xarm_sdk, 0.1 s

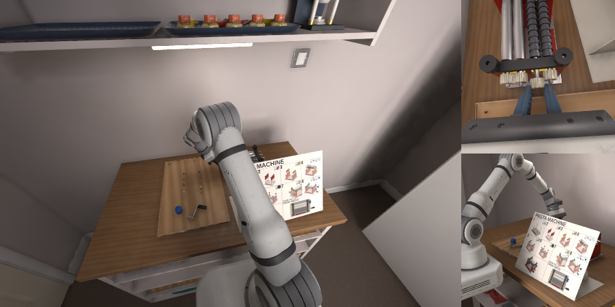R 642 72 967, 1 -53 -85, -100 -1 0, 21. Base. Camera 6 135 1608, 73 -14 -67, -18 -98 0
arm.set_servo_cartesian([641.6, 72.1, 967.3, -179.8, -32.2, -89.7])
arm.set_gripper_position(163)
base.move(0.0, 0.0, 0.0)

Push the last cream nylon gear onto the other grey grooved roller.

arm.set_servo_cartesian([641.8, 72.1, 967.0, -179.8, -32.2, -89.7])
arm.set_gripper_position(278)
base.move(0.1, 0.0, 0.0)
